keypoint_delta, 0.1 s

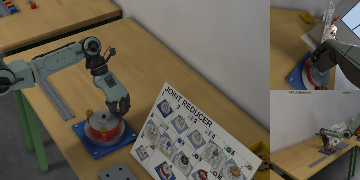R -67 1064 1108, -1 100 0, 67 0 -74, 3, tips 8 46 145, 32 73 150, 8 64 146, -14 52 67. Base. Camera 1975, 0 66 76, 100 0 0

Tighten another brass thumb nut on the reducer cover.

R504499505503499497497499504t512502500i498495498m500504501r501499503 B500500500
